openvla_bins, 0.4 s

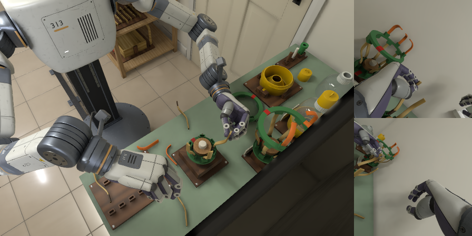R -25 156 510, 38 76 53, 92 -24 -31, 16, tips 15 31 125, 24 62 125, 7 63 125, -10 41 66, -21 39 60. L 146 44 670, -36 79 -49, -93 -31 19, 0, tips 15 -41 123, 24 -53 125, 6 -52 125, -11 -43 56, -22 -42 51. Base. Camera 812, 0 -53 -85

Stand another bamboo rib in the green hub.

128 128 128 128 128 128 44 128 128 128 128 128 128 128 128 128 128 128 128 128 128 128 128 128 129 127 128 128 0 128 128 128 128 128 128 128 128 128 128 128 128 128 128 128 128 128 128
